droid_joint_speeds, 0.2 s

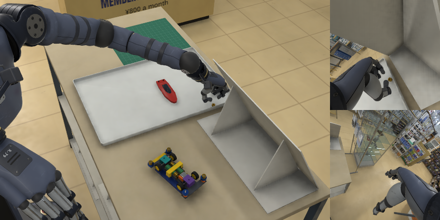R joints 112 52 -75 118 84 -97 65, 472 -189 468, 0 0 -100, 100 0 0, 96, tips 15 -12 123, 21 106 124, 4 106 125, -13 107 122, -28 104 102. L joints 11 57 -14 76 29 -57 55, 507 613 32, 0 1 -100, -66 -75 -1, 10, tips 17 -29 106, 17 -65 108, 7 -43 74, -10 -40 66, -21 -40 59. Torso joints 735. Base. Camera 789 -417 1010, -30 65 -70, 91 42 0

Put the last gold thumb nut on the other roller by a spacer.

[0.00, 0.00, 0.00, 0.00, 0.00, 0.00, 0.00, 0.00, 0.000, 0.000, 0.000, 0.000, 0.000, 0.000, 0.000, 0.000, 0.000, 0.000, 0.000, 0.000, 0.000, 0.000, 0.000, 0.02, -0.10, -0.04, -0.15, -0.08, 0.12, -0.02, 0.90, 0.000, 0.000, 0.000, 0.000, 0.000, 0.000, 0.000, 0.000, 0.000, 0.000, 0.000, 0.000, 0.000, 0.000, 0.000, 0.000, 0.000, 0.000, 0.00]
